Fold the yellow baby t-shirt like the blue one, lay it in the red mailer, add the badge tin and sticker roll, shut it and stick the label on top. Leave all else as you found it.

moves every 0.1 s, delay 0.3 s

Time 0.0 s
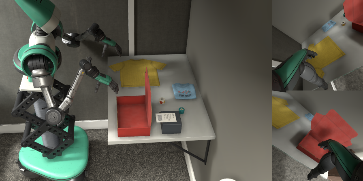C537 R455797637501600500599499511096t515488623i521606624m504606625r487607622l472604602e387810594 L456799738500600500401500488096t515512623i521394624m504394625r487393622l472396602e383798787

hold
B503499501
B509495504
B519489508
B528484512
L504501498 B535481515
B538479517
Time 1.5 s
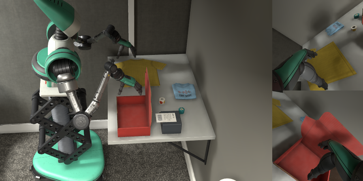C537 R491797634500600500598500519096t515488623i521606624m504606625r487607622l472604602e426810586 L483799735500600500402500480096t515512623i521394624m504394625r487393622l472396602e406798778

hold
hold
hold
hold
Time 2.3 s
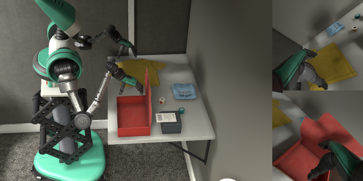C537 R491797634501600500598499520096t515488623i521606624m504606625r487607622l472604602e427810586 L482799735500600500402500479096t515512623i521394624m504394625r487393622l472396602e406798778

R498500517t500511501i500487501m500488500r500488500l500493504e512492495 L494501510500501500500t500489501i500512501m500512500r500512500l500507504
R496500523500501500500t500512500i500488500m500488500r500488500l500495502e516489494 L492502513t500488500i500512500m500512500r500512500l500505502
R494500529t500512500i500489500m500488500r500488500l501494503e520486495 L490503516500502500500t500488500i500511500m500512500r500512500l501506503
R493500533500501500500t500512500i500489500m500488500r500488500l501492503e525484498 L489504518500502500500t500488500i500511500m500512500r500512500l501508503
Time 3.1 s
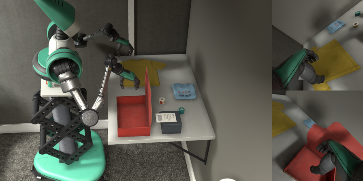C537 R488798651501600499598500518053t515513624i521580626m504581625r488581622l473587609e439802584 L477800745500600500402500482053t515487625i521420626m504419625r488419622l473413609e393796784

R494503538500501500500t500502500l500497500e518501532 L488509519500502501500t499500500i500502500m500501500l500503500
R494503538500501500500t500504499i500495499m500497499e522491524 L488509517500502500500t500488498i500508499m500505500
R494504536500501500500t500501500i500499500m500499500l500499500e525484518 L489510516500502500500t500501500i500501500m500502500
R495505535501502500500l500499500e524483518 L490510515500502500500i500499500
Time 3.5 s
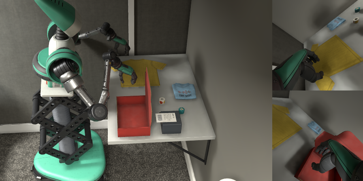C537 R485799667501600499599499516039t515520625i521573626m504573625r488574622l472577609e448802596 L472804753500600500401500486042t515481624i521425625m504423625r488424622l473420609e381794787

R495506534t500499500e520486521 L490511514500502500500m500499500
R495506534501501500500e516489524 L490511513i500498500
R495509534500501500500e510495527 L491512512500501500500t500501500
R496513533500502500500e504501528 L491513512500501500500
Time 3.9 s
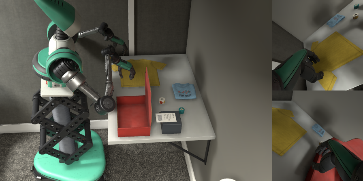C537 R483801680500600500599500514036t515521624i521572626m504572625r488573622l472575609e456797602 L468807758500600500401500488040t515480624i521426625m504425625r488424622l473422609e373793787

R496518532e499505527 L492515511500501500500
R496521531501502500500e497506524 L492516510500501500500
R496524531 L493517509
R496527530500502500500 L493517509500501500500
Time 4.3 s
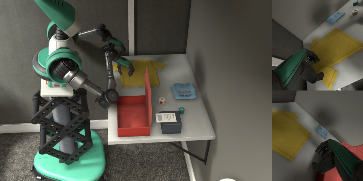C537 R481805694500600499599500512036t515521624i521572626m504572625r488573622l472575609e460794613 L464813763500600500400500490042t515482624i521425625m504425625r488424622l473422609e364794784

R496528528500502500500 L493518508
R496527525 L494517507
R497524521501501499500 L495515505
R498520517501501499500 L496512504500501500500
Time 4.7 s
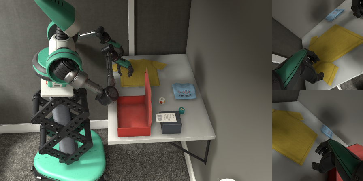C537 R480817708500600499600500509036t515521624i521572626m504572625r488573622l472575609e458798625 L461821767500600500400500492042t515482624i521425625m504425625r488424622l473422609e356796779

R499515512 L498510502
R499511509 L498507502
R499506505 L499504501
hold
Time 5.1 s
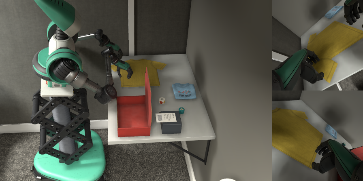C537 R479826715500600500600500508036t515521624i521572626m504572625r488573622l472575609e455800630 L459826769500600500400500493042t515482624i521425625m504425625r488424622l473422609e352796777

R500499499500501500500 L500500499
hold
hold
R500504500 L500503499
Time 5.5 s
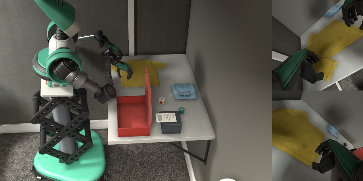C537 R478827716500600500600500507036t515521624i521572626m504572625r488573622l472575609e455800631 L459827769500600500400500493042t515482624i521425625m504425625r488424622l473422609e352796777

R500508499 L500507499
R501511498 L500511498
R501513498e500501495 L500513498
R501514499 L499514497
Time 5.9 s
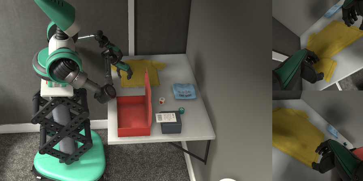C537 R478828716500600500600500507036t515521624i521572626m504572625r488573622l472575609e454800631 L459828769500600500400500493042t515482624i521425625m504425625r488424622l473422609e352797776

R501514498 L499514498
R500512498 L500512498
R500510498 L500509498501500500500
L500505499
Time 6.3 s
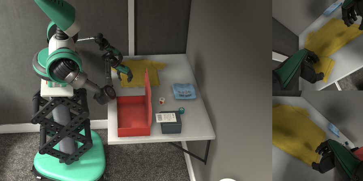C537 R479834716500600500600500507036t515521624i521572626m504572625r488573622l472575609e454801629 L459834768500600500400500493042t515482624i521425625m504425625r488424622l473422609e351798775

R500502500
hold
R500500500
hold
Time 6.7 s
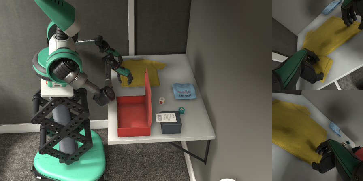C537 R479837715500600500600500507036t515521624i521572626m504572625r488573622l472575609e453802629 L459837768500600501400500493042t515482624i521425625m504425625r488424622l473422609e351798774

R500501500 L500501500
R500502500 L500502500
R500503500 L500503500
R500503500 L500503500
R500503500 L500503500
R500503500 L500503499
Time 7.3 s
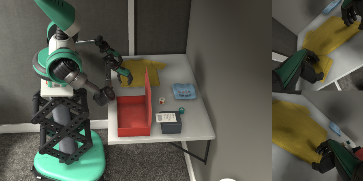C537 R479838715500600500600500507036t515521624i521572626m504572625r488573622l472575609e453802629 L459837768500600501400500493042t515482624i521425625m504425625r488424622l473422609e351798774

R499503500 L500503499
R499504500 L500504499
R500504500 L500504500
R500504500 L500503500
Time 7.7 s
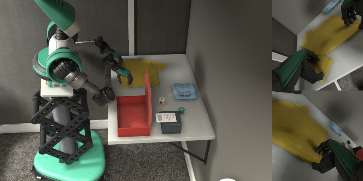C537 R479839715500600500600500507036t515521624i521572626m504572625r488573622l472575609e453803628 L459839768500600501400500493042t515482624i521425625m504425625r488424622l473422609e350799773

Ri500501500 L500503500
R500504500500499501500 L500504500
hold
R500503499
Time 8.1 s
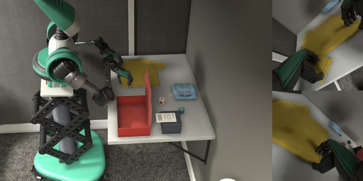C537 R479840715501600500600499507036t515521624i521572625m504572625r488573622l472575609e452803628 L459840768500600501400500493042t515482624i521425625m504425625r488424622l473422609e350799773

Lt500499501m500500501
Rm500501500
L499503500
Ri501501500
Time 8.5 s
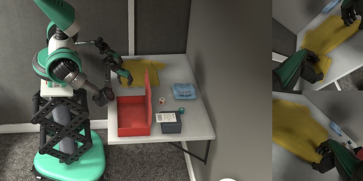C537 R479840715501600500600499508036t515521624i521572625m504572625r488573622l472575609e452803628 L459840768500600501400501493042t515482625i521425625m504425625r488424622l473422609e350799773

R500503500m500501501
Ri501502500 Lm500499500
Rt500502500i500499500m500499500r500497500l500498500 Lt501495499i500502500m500503500r500503500l500502500
R501503500t500504500i500496500m500496500r500495500l500496500 L501503501t500493499i500504500m500505500r500505500l500504500
R502503500r500495500l500495500 L502503501i500504500m500505500r500505500l500504500
R502503500t500504500i500496500m500496500r500495500l500495500 L503503501t500496500i500504500m500505500r500505500l500505500
R502503500t500503500i500496500m500496500r500495500l500495500 L503503500t500497500i500504500m500505500r500505500l500504500
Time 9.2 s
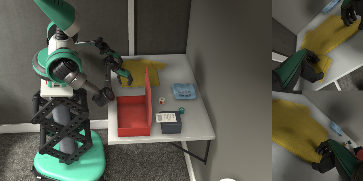C537 R479840715501600500600499508033t515523624i521571625m504571625r488570622l472573609e452803628 L459840768500600501400500493036t515478624i521427625m504427625r488427622l473424609e351799773

R502504500t500503500r500495500l500495500 L502503500t500497500i500504500m500505500r500505500l500505500
R502503500t500503500i500497500m500496500r500495500l500494500 L502503501t500496500i500504500m500505500r500505500l500505500
R502503500t500504501i500497501m500496501r500495500l500494500 L502503501i500504500m500505500r500505500l500505500
R502504500i500497501r500495500l500494500 L503504501t501496500i500504500m500505500r500505500l500505500
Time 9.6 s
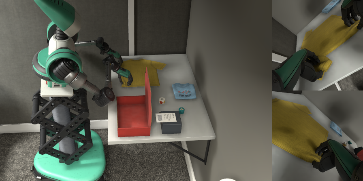C537 R480840715501600500600499508025t515526624i521566625m504566625r488565622l472567609e452803628 L460840768500600501400500493028t514475624i521431625m504433625r488433622l472429609e351799773

R502504500t500505500i500496500m500496500r500494500l500494500 L503503500t501496500i500504500m500505500r500505500l500505500
R502504500t500507499i500495500m500495500r500494500l501494500 L503503500t501496500i500504500m500505500r500505500l500506500
R502503500t500507499i500495500m500495500r500494500l501494500 L503503501t500496500i500504500m500505500r500505500l500506500
R502503500t500505500i500496500m500496500r500494500l500494500 L503503501t500495500i500504500m500505500r500505500l500506500
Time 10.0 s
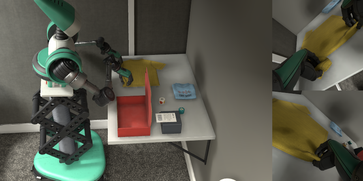C537 R481840715501600501600499508016t515530625i521562625m504561625r488557622l472558610e453802628 L461840768500600501400500493018t515471624i521437625m504440625r488440622l472436609e353800774

R502503500t500504500i500495500m500496500r500494500l500494500 L502504501t500495500i500504500m500505500r500505500l500506500
R502503500t500505500i500495500m500496500 L502503501t500495500i500504500m500505500r500505500l500506500
Rt500506499i500495500m500496500 Lt500495500i500504500m500505500r500506500l500506500
Rt500507499i500495499m500495500 Lt500495500i500504500m500505500r500506500l501505500
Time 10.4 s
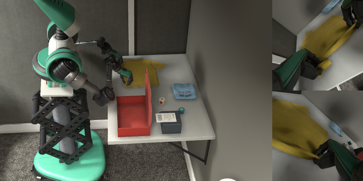C537 R482840715501600500600499508005t515536625i521556625m504556625r487551622l472552610e453802628 L462840768500600501400500493008t515467624i521442625m504445625r488445622l472443609e354800774

Rt500504499i500497499m500495500 L500504500t500494500i500504500m500505500
Rt500503499i500499500m500495500 Lt501493500i500504500
Rt500511497i499495499m500498499 L500504501t501498499i500505499m500501499
Rt502527490i499488495m500495497 Li500506499
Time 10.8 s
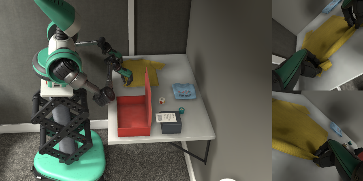C537 R483840715500600500600500508000t515537625i521553626m504552626r488547622l472549610e453802628 L463840768500600501400500493000t514463625i521447625m504450626r488452622l472450610e354800774

Rt505540480i498480490m501491494 L500504501t501486496m500504498
Rt506543476i498477489m501489494 Lt503471489i499512495m501508497
L499503500t505458479i498519490m501512494
Rt505541476i497477488 Lt506456476i497521489m501513493
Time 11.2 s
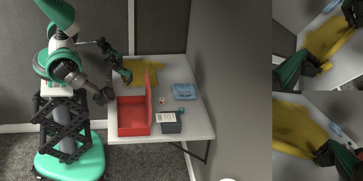C537 R482840715500600500600500508000t515539625i521552626m504551625r488547622l472549610e453802628 L463840768500600501400500493000t515464625i521449626m504450626r488453622l473451610e355800774

Rt505542476i498476488m501488494
Lt506458476
Li497523488
hold
L500503501
